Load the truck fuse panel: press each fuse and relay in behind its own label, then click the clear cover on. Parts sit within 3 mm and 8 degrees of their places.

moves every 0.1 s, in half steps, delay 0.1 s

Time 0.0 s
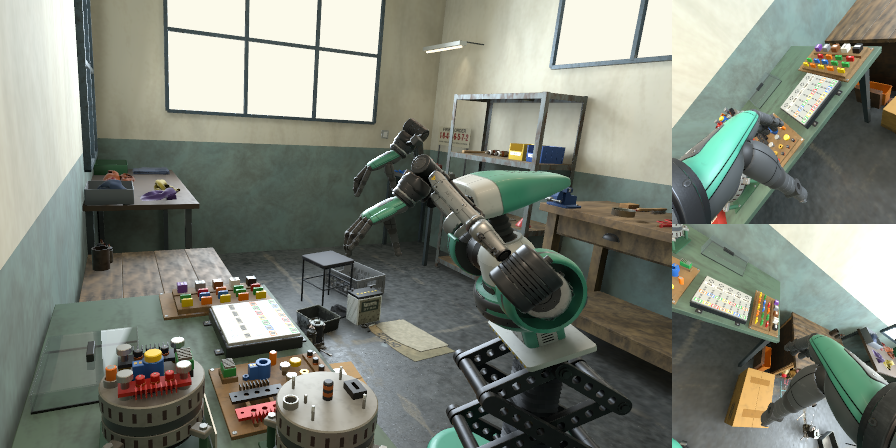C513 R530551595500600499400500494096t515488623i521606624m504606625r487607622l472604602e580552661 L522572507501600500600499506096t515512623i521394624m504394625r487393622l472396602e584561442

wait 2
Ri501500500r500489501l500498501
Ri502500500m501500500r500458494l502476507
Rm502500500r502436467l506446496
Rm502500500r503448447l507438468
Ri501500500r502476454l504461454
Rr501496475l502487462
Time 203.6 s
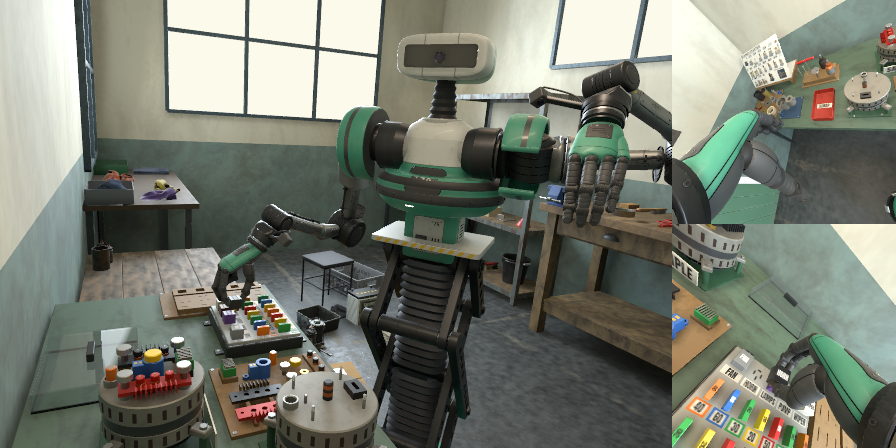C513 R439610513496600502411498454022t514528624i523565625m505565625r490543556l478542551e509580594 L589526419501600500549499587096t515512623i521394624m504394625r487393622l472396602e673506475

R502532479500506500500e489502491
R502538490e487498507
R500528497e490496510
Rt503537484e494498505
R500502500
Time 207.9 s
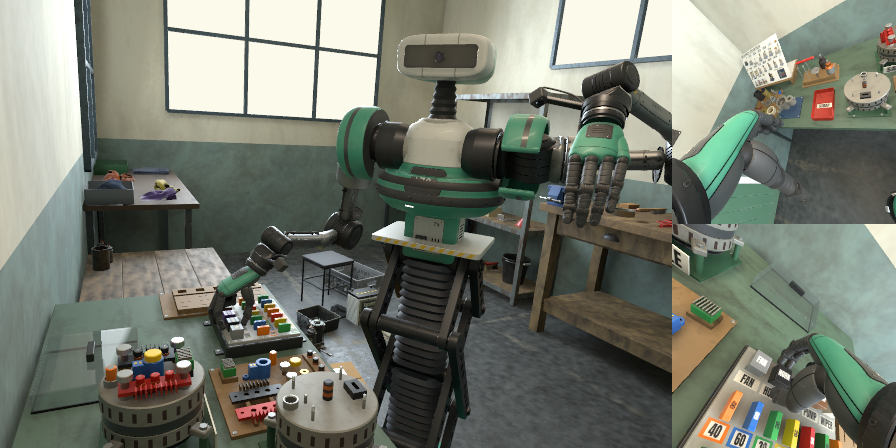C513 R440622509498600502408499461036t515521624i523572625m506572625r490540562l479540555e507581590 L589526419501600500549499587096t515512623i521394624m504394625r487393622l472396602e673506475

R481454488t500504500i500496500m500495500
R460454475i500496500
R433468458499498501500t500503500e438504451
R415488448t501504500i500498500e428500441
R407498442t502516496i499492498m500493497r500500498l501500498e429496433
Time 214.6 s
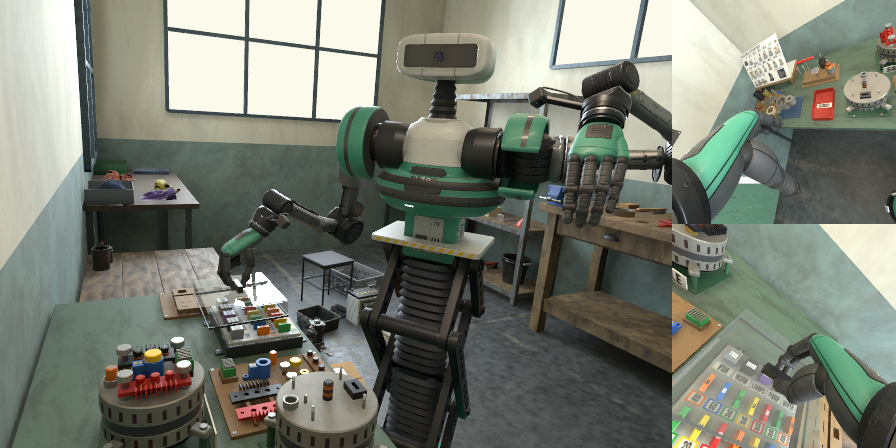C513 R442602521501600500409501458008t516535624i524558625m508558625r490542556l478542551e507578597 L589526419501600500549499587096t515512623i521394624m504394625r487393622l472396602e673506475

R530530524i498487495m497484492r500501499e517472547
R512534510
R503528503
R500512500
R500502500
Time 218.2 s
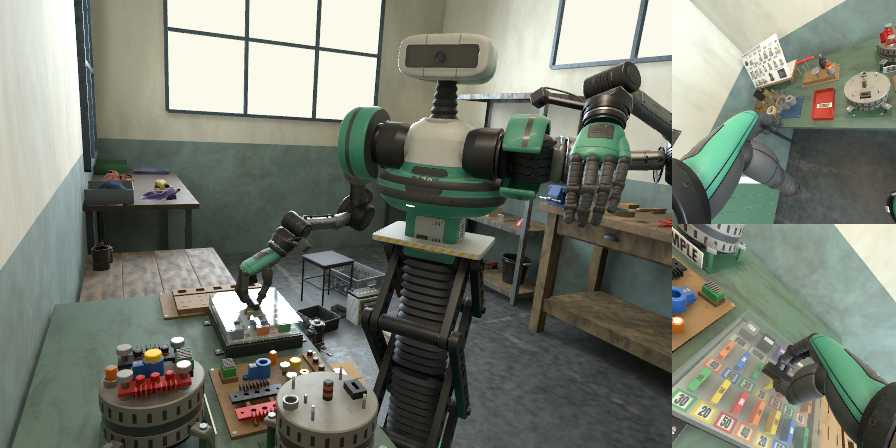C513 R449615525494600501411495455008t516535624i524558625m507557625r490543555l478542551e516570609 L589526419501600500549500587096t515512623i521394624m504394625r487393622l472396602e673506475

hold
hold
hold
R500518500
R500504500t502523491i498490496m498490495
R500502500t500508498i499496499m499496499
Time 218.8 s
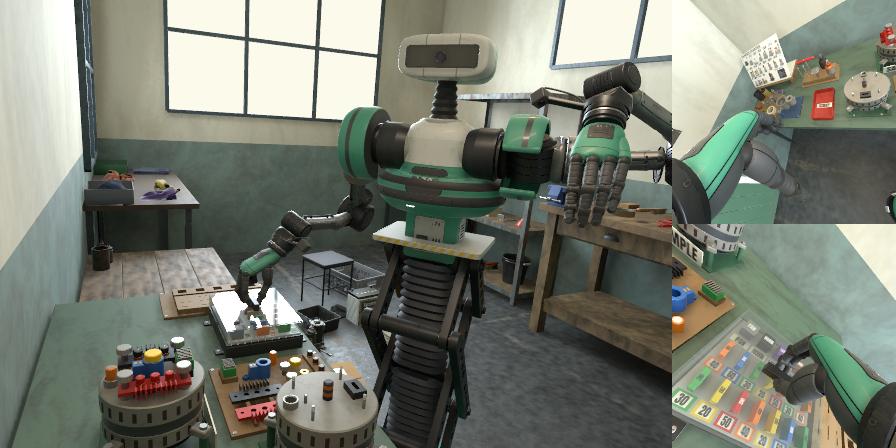C513 R449615525494600501411496455008t516535624i524558625m507557625r490543555l478542551e516571609 L589527419501600500549500587096t515512623i521394624m504394625r487393622l472396602e673506475

Rt500499500i500501500m501500500
Rt500499500m501501500
Rt500499500i500502500m501502500
Rt500498500i500502500m500502500
Rt500495500i500506500m500507500r500499501l500499501
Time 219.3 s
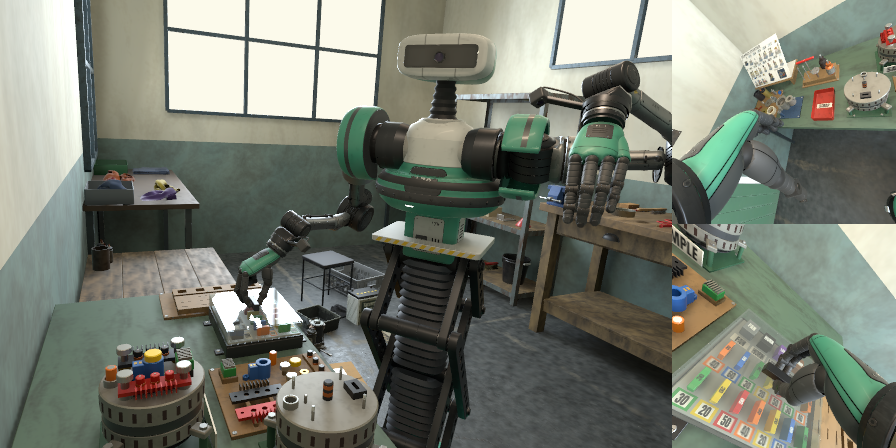C513 R449615525495600502411496455013t516532624i524560625m508559625r490543555l478542551e516571609 L589526419501600500549499587096t515512623i521394624m504394625r487393622l472396602e673506475

Rt500489500i500510500m499511500r500499502
Rt499488500r500499505l501498505
Rt499488500r500499504l501499504
Rt499491500r500499507l501498504
Rl500499505
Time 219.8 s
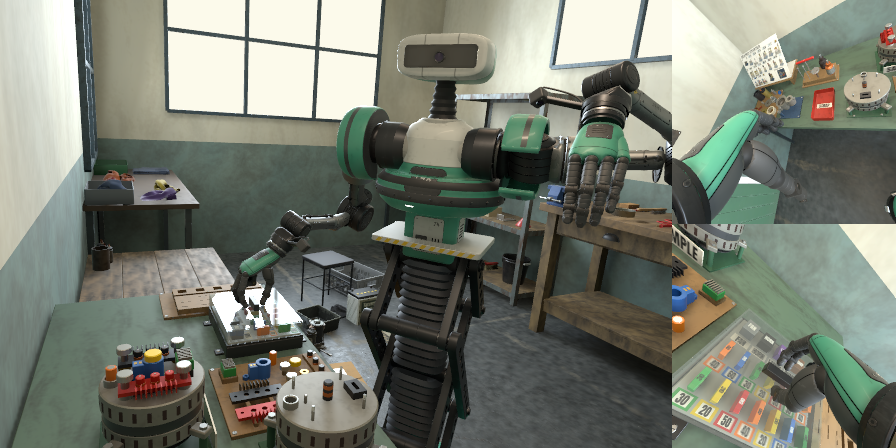C513 R449615525495600502411496455033t515522623i524570625m507570625r490541560l479540555e516571609 L589526419501600500549499587096t515512623i521394624m504394625r487393622l472396602e673506475

R500498500t500495501r500499505
R501482501t500497501r500500502
R500464503499500501500t500493501i500505500m500505500r500500501
R494454508497500503500t500494500i500511500m500511500
R485452516t500490500i500516500m500515500
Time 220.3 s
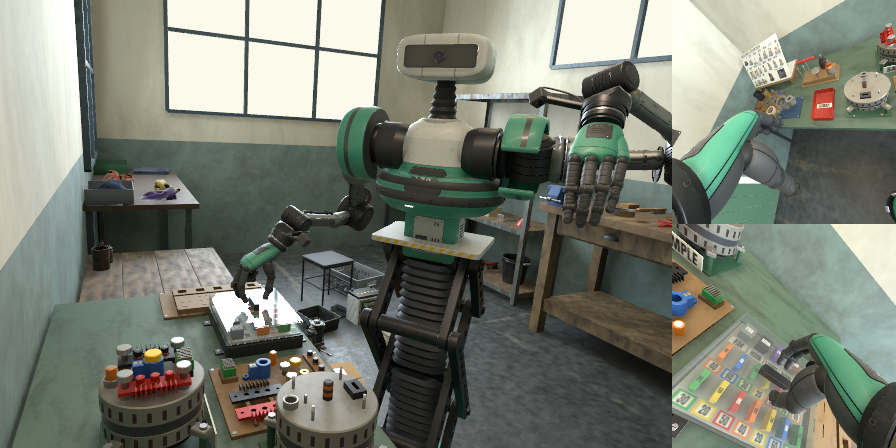C513 R449610526495600501411496455043t515515624i524573625m507573625r490540566l478539559e515570610 L589526419501600500549499587096t515512623i521394624m504394625r487393622l472396602e673506475

R465462533t500490500i500514500m500514500
R443474550
R434480567e483466538
R432478574499500501500e489460541
R431478578e490460536
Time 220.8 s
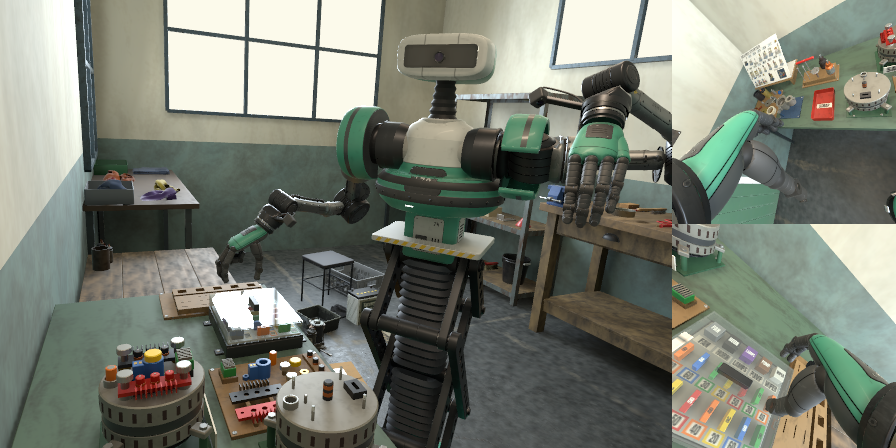C513 R437602538494600500411495455070t515504624i524589625m507589625r490540566l478539559e512565615 L589526419501600500549499587096t515512623i521394624m504394625r487393622l472396602e673506475

R430478577e488466531
R428478575e485474522
R427478574e491494505
R428480573e489500500
R434482567499500501500
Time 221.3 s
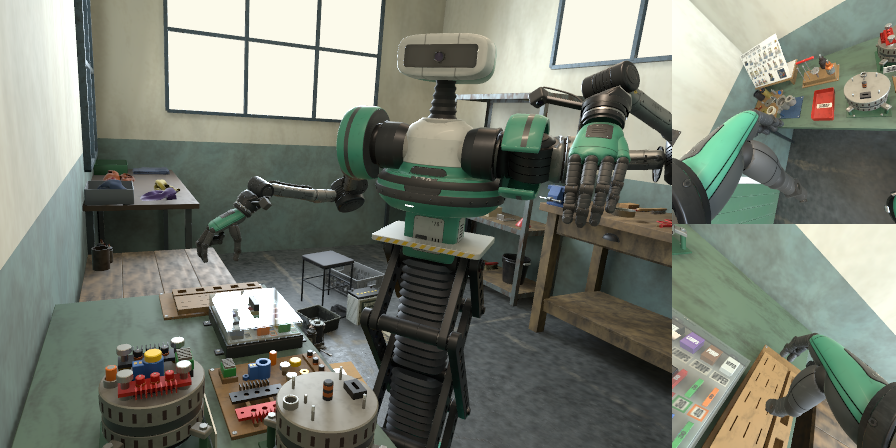C513 R419595558493600499411494455070t515504624i524589625m507589625r490540566l478539559e509558622 L589526419501600500549499587096t515512623i521394624m504394625r487393622l472396602e673506476

R449486554
R465488538
R482494519
hold
R500500500
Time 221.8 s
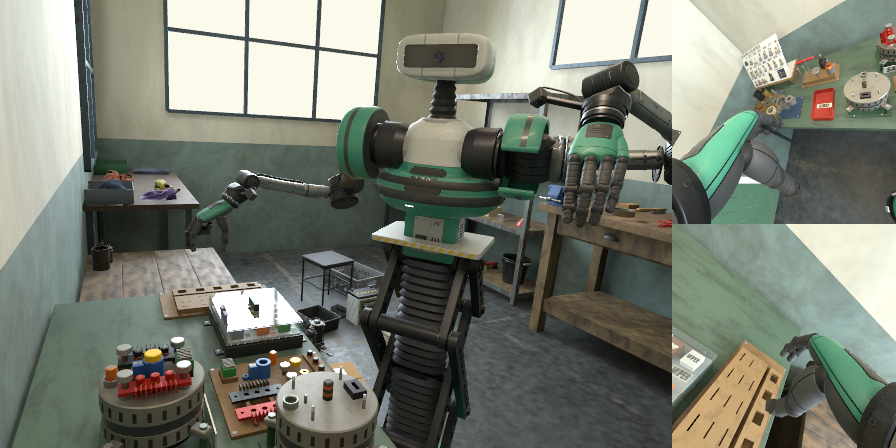C513 R409592568493600498411493455070t515504624i524589625m507589625r490540566l478539559e505556623 L589526419501600500549499587096t515512623i521394624m504394625r487393622l472396602e673506476

hold
hold
hold
hold
hold
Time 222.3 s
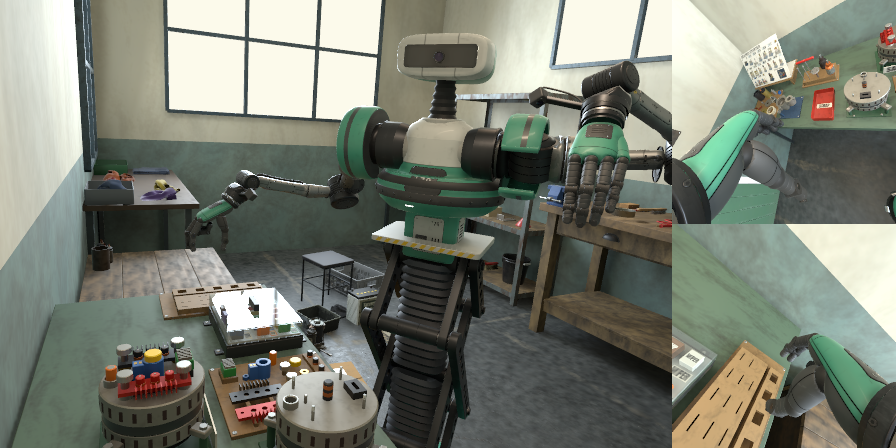C513 R409592568493600499411493455070t515504624i524589625m507589625r490540566l478539559e505556623 L589526419501600500549499587096t515512623i521394624m504394625r487393622l472396602e673506475

hold
hold
hold
hold
hold
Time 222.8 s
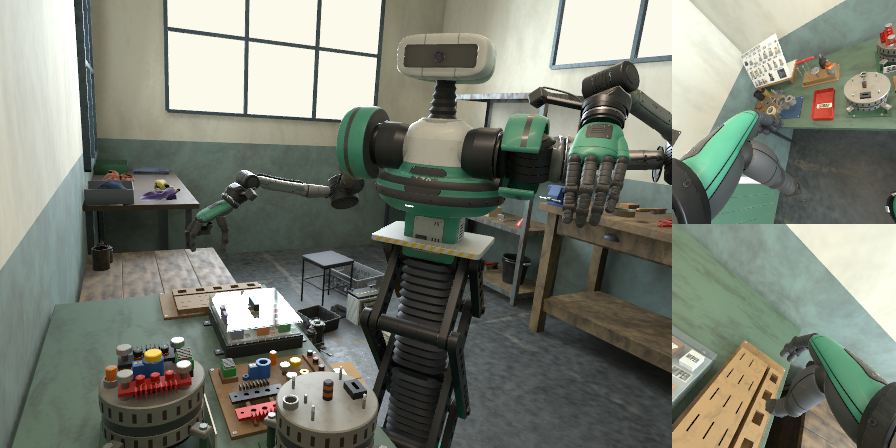C513 R409592568493600499411493455070t515504624i524589625m507589625r490540566l478539559e505556623 L589526419501600500549499587096t515512623i521394624m504394625r487393622l472396602e673506475

done
